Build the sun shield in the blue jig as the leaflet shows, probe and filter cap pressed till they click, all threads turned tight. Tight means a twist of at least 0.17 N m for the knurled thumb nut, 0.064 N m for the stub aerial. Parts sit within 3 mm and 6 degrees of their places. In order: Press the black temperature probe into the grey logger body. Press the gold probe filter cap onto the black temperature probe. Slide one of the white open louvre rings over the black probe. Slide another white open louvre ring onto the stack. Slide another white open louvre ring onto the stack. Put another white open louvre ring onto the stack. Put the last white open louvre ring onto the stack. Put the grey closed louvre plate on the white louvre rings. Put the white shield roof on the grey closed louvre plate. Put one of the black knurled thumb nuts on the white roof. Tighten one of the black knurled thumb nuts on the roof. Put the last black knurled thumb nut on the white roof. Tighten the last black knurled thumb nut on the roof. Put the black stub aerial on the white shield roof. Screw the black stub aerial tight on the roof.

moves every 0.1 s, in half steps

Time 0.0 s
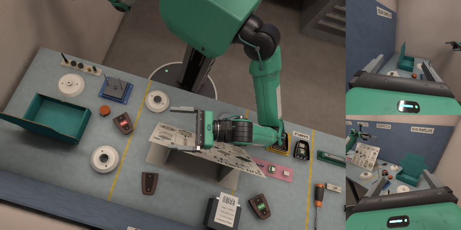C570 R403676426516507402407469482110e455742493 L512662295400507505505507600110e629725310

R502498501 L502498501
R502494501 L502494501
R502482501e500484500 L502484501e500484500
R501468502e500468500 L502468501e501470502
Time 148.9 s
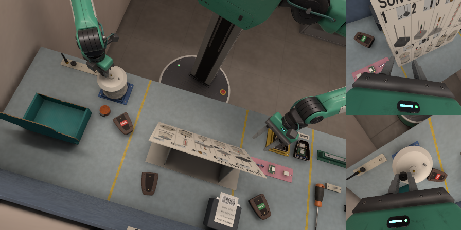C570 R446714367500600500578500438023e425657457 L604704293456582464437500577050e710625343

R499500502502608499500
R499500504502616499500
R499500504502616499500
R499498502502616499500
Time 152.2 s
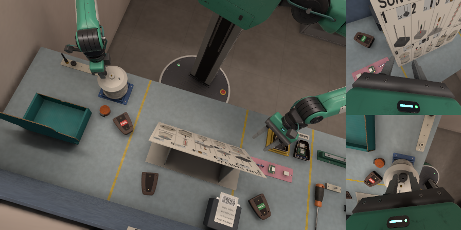C570 R445714367500600500481500598031e430672458 L604704293456582464437500577050e710625343

R501498502498384501500
R501500504498384501500
R501498504498386501500
R501498502498386501500
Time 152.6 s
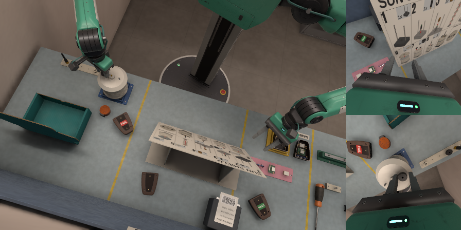C570 R445714367500600500415500552031e428668458 L604704293456582464437500577050e710625343

R501498502498386501500
R501500502498384499500
R501498502498384499500
R501498502498384501500
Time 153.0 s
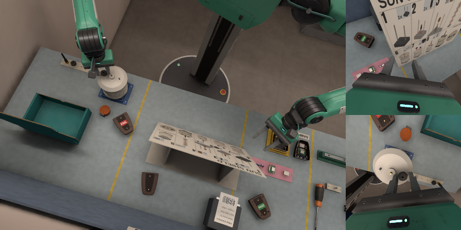C570 R445714367500600500404500473031e427665458 L604704293456582464437500577050e710625343

R501498502498386501500
R501498502498386501500
R499498504498384501500
R501498502498386501500
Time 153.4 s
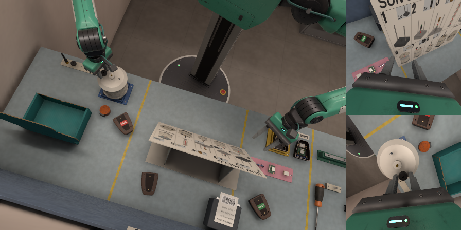C570 R445714367500600500455500411031e426661458 L604704293456582464437500577050e710625343

R501498502498386501500
R501498502498384501500
R501498502500384500500
R501500502500400500469
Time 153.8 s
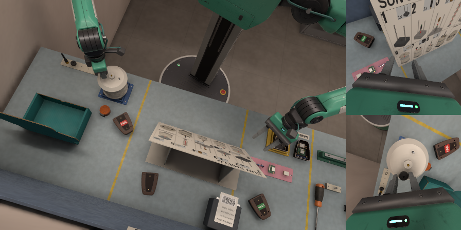C570 R445714367500600500535500406031e425659457 L604704293456582464437500577050e710625343

R501498502500478500500
R499498504500560500500
R499498504500606500500
R499498502502616499500
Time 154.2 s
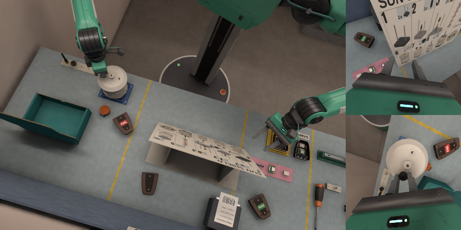C570 R445714367500600500515500401023e425660458 L604704293456582464437500577050e710624343

R501498502502616499500
R501498502502616499500
R501498502502614499500
R501498502502614499500
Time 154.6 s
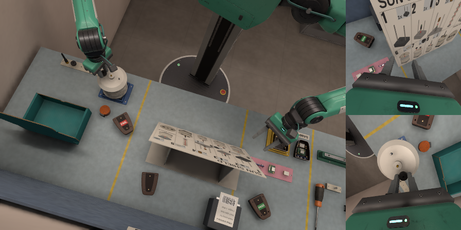C570 R445714367500600500437500422023e426663457 L604704293456582464437500577050e710624343

R499498504502614499500
R499498504501616498500
R499498502499616498500
R501498502502616499500
